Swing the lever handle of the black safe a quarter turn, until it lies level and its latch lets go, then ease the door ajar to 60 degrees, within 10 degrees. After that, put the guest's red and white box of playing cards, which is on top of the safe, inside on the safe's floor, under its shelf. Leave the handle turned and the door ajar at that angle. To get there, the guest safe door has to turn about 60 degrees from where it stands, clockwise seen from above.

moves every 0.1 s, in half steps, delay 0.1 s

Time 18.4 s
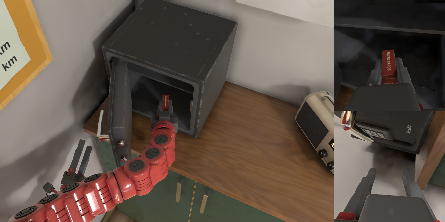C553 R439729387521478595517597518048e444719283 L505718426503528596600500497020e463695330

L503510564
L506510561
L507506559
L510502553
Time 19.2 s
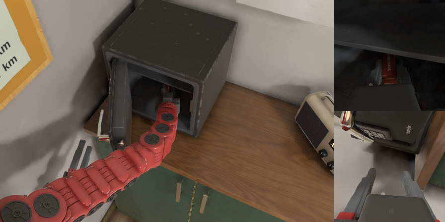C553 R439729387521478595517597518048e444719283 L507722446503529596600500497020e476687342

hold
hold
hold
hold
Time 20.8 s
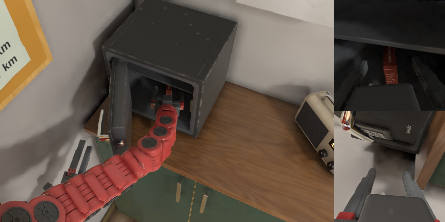C553 R439729387521478595517597518048e444719283 L506722441503529596600500497079e473690338

L491484400
L489486396
L489490403
L488490416
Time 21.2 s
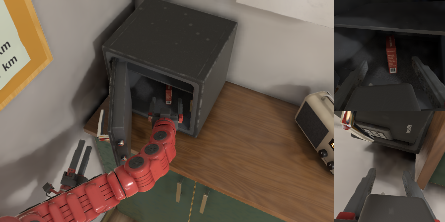C553 R439729387521478595517597518048e444719283 L505719425504529595600500496079e462699330

L490492444
hold
hold
hold
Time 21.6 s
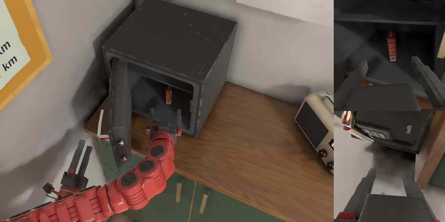C553 R439729387521478595517597518048e444719283 L504718414504529596600500496079e458703324

hold
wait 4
L500496500
hold
hold
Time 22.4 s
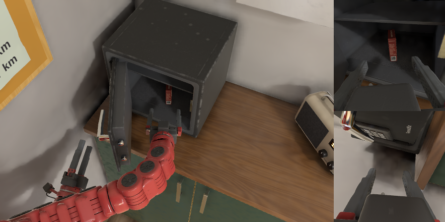C553 R439729387521478595517597518048e444719283 L504718414503529596600500497079e458703324

hold
hold
hold
hold
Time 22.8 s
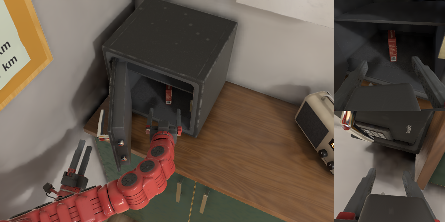C553 R439729387521478595517597518048e444719283 L504718414503529596600500497079e458703324

hold
hold
hold
hold
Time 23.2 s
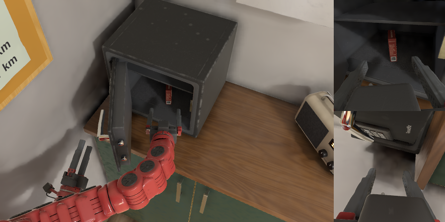C553 R439729387521478595517597518048e444719283 L504718414503529596600500497079e458703324

done
